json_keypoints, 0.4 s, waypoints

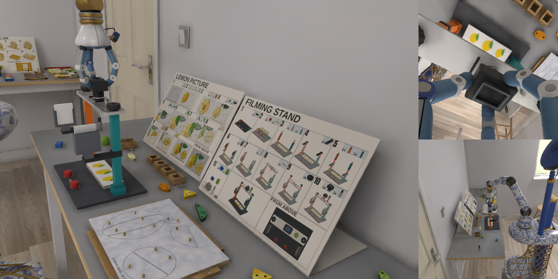R 421 -294 295, 1 -3 -100, 4 -100 3, 42, tips 0 -28 146, 26 14 146, -26 15 146. Base. Camera 167 -1270 476, 51 79 -33, 85 -53 4
{"arm": {"points": [419.3, -290.8, 415.4, 419.7, -262.8, 294.6, 421.9, -325.2, 296.2], "thumb": [0.0, -28.3, 145.6], "index": [26.3, 14.5, 146.4], "middle": [-25.5, 14.5, 146.2]}, "base": [0.0, 0.0, 0.000]}

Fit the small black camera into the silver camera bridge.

{"arm": {"points": [419.6, -290.9, 407.5, 420.2, -270.2, 286.9, 421.9, -317.9, 288.2], "thumb": [0.0, -11.3, 138.7], "index": [-0.7, 3.5, 133.4], "middle": [0.3, 3.2, 134.2]}, "base": [-0.1, 0.0, 0.000]}
